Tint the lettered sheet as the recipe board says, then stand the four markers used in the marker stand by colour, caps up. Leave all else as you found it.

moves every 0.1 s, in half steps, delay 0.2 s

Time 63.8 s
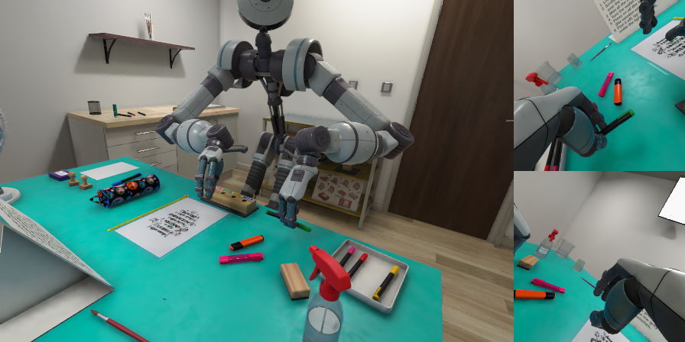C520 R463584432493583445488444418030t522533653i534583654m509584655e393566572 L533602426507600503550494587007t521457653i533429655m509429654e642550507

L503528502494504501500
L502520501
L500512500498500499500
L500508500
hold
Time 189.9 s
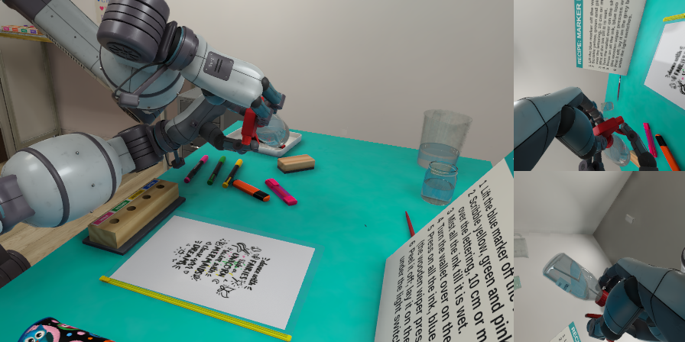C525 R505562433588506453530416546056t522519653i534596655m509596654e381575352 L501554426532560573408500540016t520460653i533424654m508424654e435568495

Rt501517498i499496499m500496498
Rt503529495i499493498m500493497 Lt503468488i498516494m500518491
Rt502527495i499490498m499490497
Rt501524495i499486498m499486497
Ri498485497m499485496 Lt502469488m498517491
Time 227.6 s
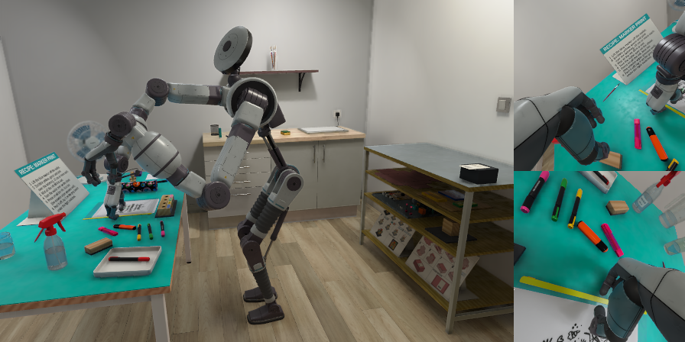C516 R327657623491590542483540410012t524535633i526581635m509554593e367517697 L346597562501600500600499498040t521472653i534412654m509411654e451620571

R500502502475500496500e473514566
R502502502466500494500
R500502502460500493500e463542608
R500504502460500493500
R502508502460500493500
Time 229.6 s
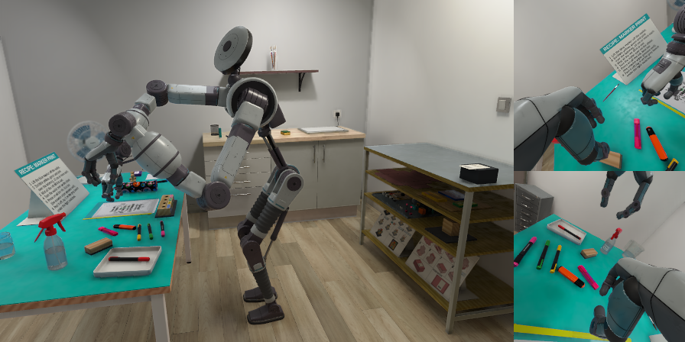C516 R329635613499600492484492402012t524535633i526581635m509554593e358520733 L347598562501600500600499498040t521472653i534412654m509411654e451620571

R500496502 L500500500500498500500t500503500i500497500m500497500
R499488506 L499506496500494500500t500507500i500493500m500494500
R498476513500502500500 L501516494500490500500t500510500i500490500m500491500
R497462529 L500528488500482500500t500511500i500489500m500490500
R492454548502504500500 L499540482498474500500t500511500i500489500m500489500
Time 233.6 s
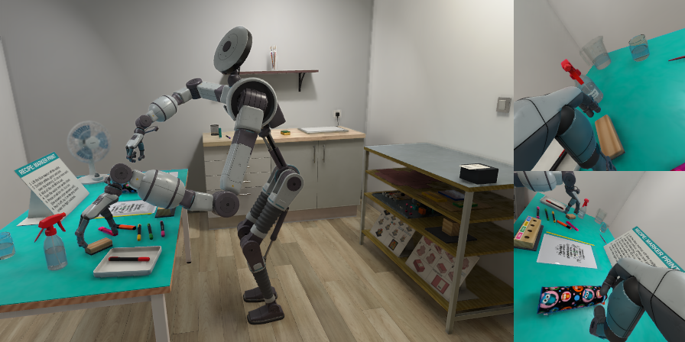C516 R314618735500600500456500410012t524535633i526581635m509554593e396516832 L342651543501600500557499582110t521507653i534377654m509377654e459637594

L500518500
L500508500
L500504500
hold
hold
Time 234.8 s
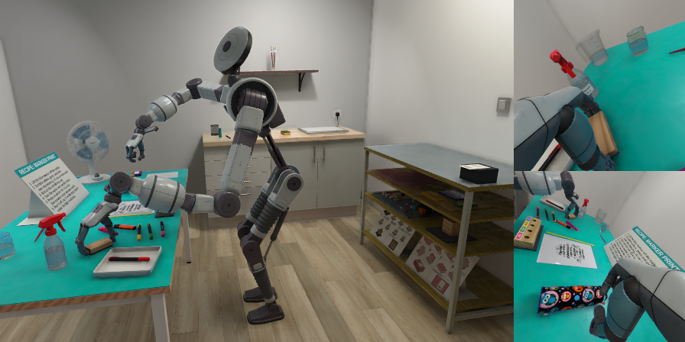C516 R314618735500600500456500410012t524535633i526581635m509554593e396516832 L342656543500600500557500582091t521498653i534386654m509386654e460638595

Lt501479501i499510501m499510500
Lt502462497i499518500m499517498
Lt502454494i499522499m499522497
Li499522499
Li499523499m500522497
Lt502460495i499521499m500521497
Lt502465497i499519500m500519498
Lt501469498i499517500m499516499
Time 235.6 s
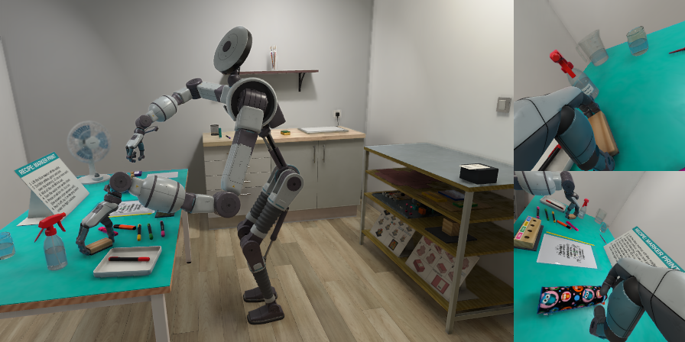C516 R314618735500600500456500410012t524535633i526581635m509554593e396516832 L342656543500600500557500582085t521494654i534389655m509388654e460638595

Lt501472498i499515500m499515498
Lt501474499i499514500m499514499
Lt501475499m500513499
Li499513500
L500498500
L500494500
L498480502
L499466506
L497448517500504500500
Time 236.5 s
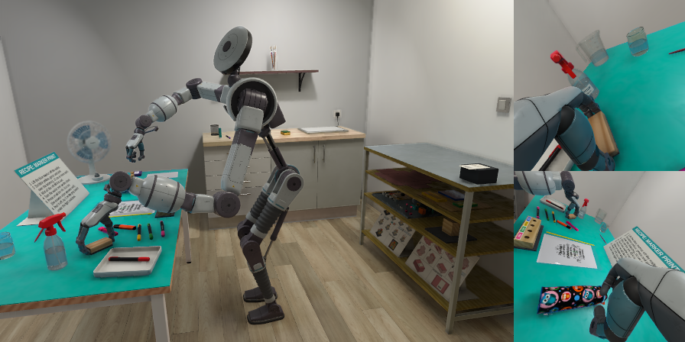C516 R314618735500600500456500410012t524535633i526581635m509554593e396516832 L342654543500600500557500582086t521495654i534389655m509389654e460638595

L493434530500508500500
L489434549500512500500
L484448570502516500500
L480470591502520500500
L478486604502524500500
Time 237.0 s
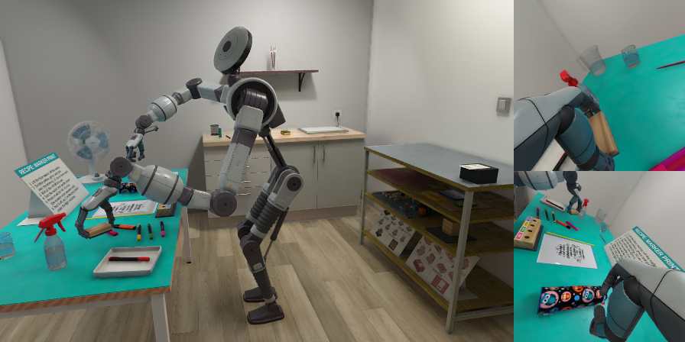C516 R314618735500600500456500410012t524535633i526581635m509554593e395516832 L339639553500600500563500577086t521495654i534389655m509389654e456637596

L477498610502526500500e499506527
L478500612502526500500e499506527
L478500612502526502500
L478502612502528502500
L476500612502528502500
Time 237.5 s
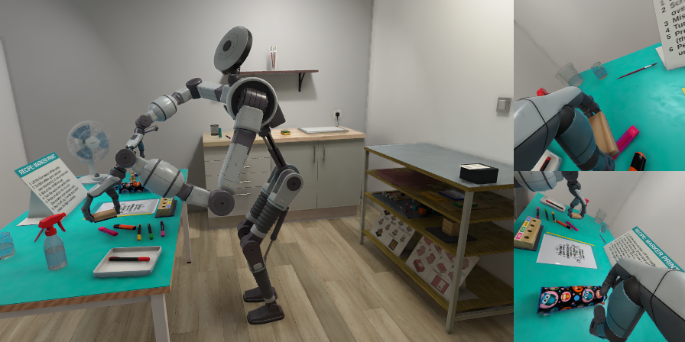C516 R314618735500600500456500410012t524535633i526581635m509554593e395516832 L334638581500600501579500561086t521495654i534389655m509389654e455639603

L476500612504526499500
L476500612504526499500e486494501
L477500610502526502500e485490486
L479502607502526502500e484494501
L478502612504526501500e478496512
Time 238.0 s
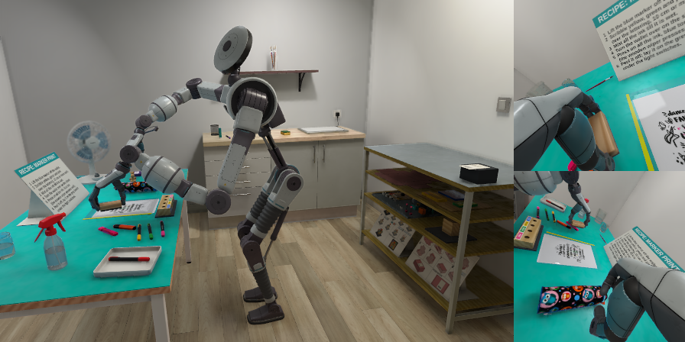C516 R314618735500600500456500410012t524535633i526581635m509554593e395516832 L328637611499600502592500540086t521495654i534389655m509389654e451638607

L476510606504526499500e478488492
L480526593504524499500e485492495
L485544572502518500500e500502510
L490554555502512502500e509510519
L494548534502508502500
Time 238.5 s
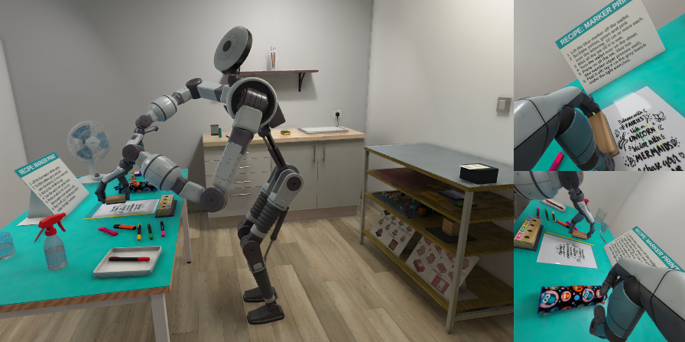C516 R314618735500600500456500410012t524535633i526581635m509554593e395516832 L323642637500600503598499519086t522495654i534389655m509389654e447637608

L497540519
L499522506502502502500
L500510502
hold
L500498500500500500500
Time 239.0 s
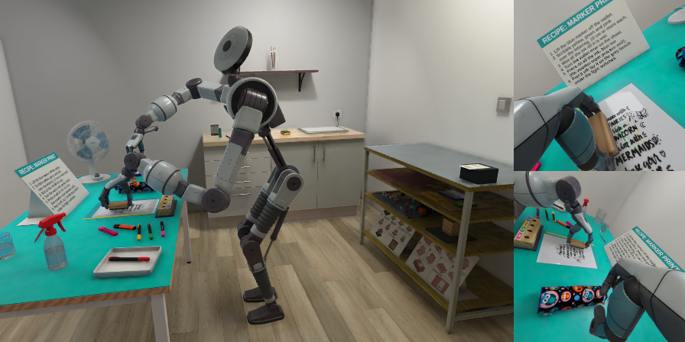C516 R314618735500600500456500410012t524535633i526581635m509554593e395516832 L322651642500600505599500515086t521495654i534389655m509389654e449639610

hold
L500506500
L500516500
L500526500
L500530500
L500524500496500499500
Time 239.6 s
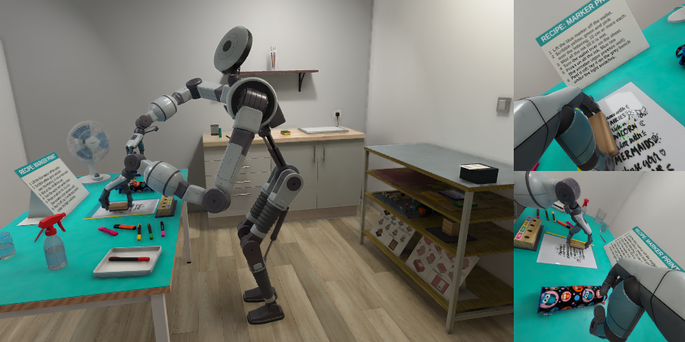C516 R314618735500600500456500410012t524535633i526581635m509554593e395516832 L322654642500600505599499515086t521495654i534389655m509389654e450639611

L500512500492500499500
L500508500489500498500
L498506502489500498500
L498498502491500497500
L499484504
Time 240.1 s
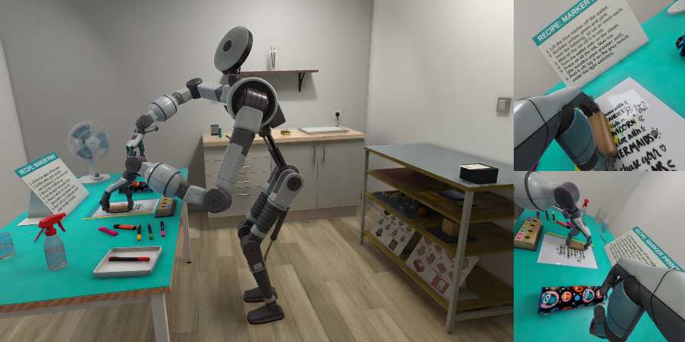C516 R314618735500600500456500410012t524535633i526581635m509554593e395516832 L322656642500600498599500515086t520496653i533390654m509389654e450639611

L496482523t502475499e478488490
L491488552e470484491
L493508550t501476499e478490502
L495520527m499512499
L499522504504500501500
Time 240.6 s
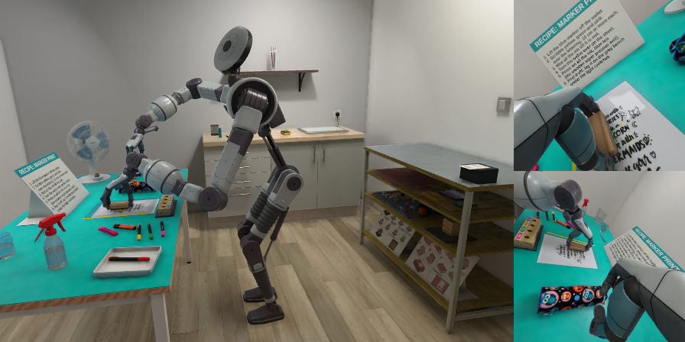C516 R314617735500600500456500410012t524535633i526581635m509554593e396516832 L321654650501600496599499515086t521496653i534389655m509389654e445637610

L502510498508500501500
L503506495511500502500t501478500i500511500m500511499
L502506498511500502500
L500496498508500501500
L500484500t501479500
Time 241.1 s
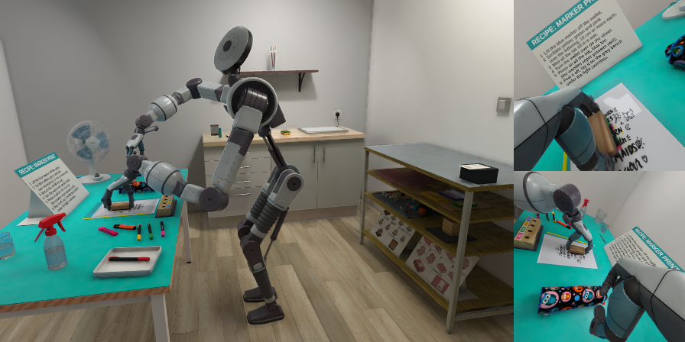C516 R314618735500600500456500410012t524535633i526581635m509554593e395516832 L320656650500600502599500515087t521496653i534389654m509389654e447638610

L496482523e487496506
L492488554e472488501
L491506552e475488496
L496522523e493494495
L499522504498500500500e502500498
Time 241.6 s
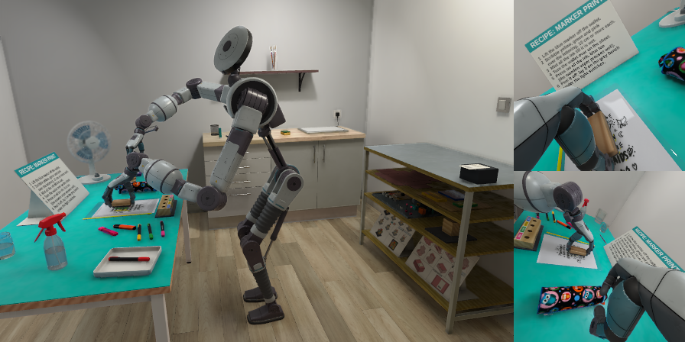C516 R314618735500600500456500410012t524535633i526581635m509554593e396516832 L319654659500600504599500515087t521496653i534390654m509389654e443636611

L500510498494500499500
L502506500489500498500t501479500i499510500m499510499
L500506502489500498500t501480500
L500496502491500497500
L500484500
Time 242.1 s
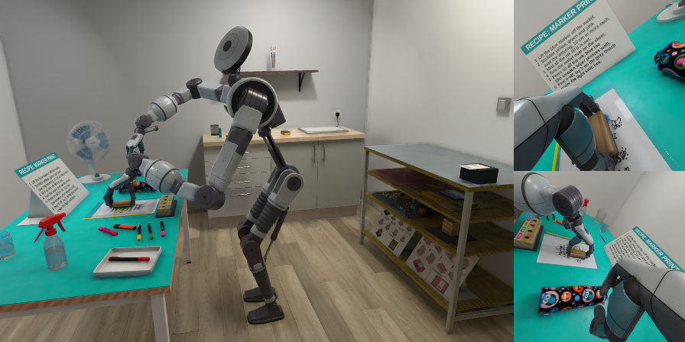C516 R314618735500600500456500410012t524535633i526581635m509554593e395516832 L319656659501600497599500515087t521496653i534390654m509389654e441635611

L481480506e471480487
L455486510e448466483
L437496513e440462497
L432502518e438460497
L452508515e456468492
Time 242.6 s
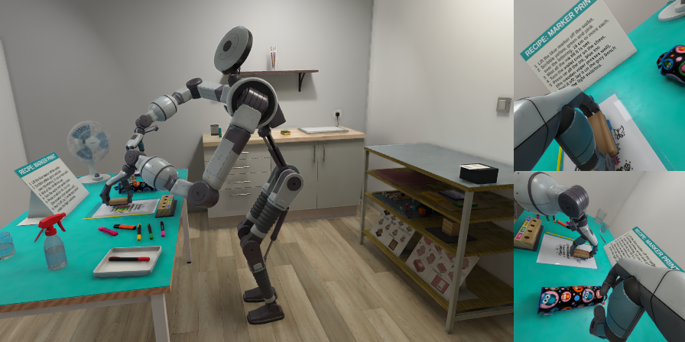C516 R314618735500600500456500410012t524535633i526581635m509554593e395516832 L310653662502600496599499515087t521496653i533390654m509389654e432629609

L480522504e486488492
L500522498504500501500
L501508496509500503500
L501506496511500502500
L502506498513500502500
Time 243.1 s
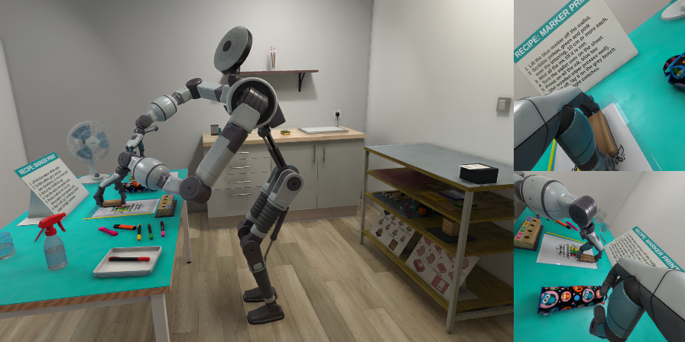C516 R314617735500600500456500410012t524535633i526581635m509554593e395516832 L305656663501600498599499515087t521496653i533390654m509389654e427626608

L502496500t501481500i500509501m500509500
L502484500504500501500t501482500
L505480473t501481500e511506492
L511488437t501477500i499512500m500512499e526506473
L511508437t501472499i499514500m500514499
